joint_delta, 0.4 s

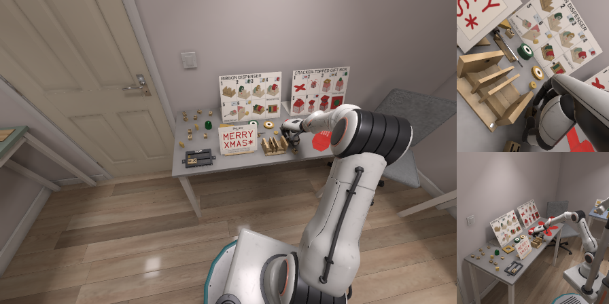R joints 2 39 90 42 27 -94, 778 47 15, 14 -15 -98, 75 66 0, 18, tips 24 39 154, 24 95 157, 9 62 105, -14 57 94, -31 55 85. Torso joints 460. Base. Camera 15 181 722, 60 21 -77, 33 -95 0

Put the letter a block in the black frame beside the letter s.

R500500500500500500496t500502500i501493499m500500500r500500500l500500500
